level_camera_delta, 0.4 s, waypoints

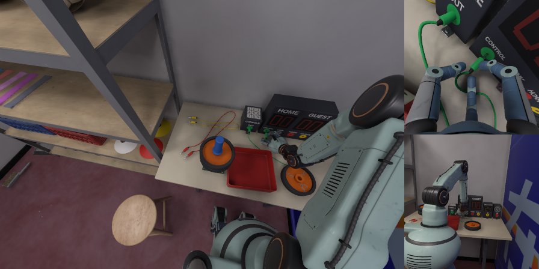R 384 697 390, -9 66 75, 99 -4 15, 28, tips 0 -21 146, 21 12 147, -19 11 147. Base. Camera 1506, 0 86 52, 100 0 0

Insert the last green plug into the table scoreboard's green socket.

R500502499499500500490t500507500i500500500m508495500 B500500500
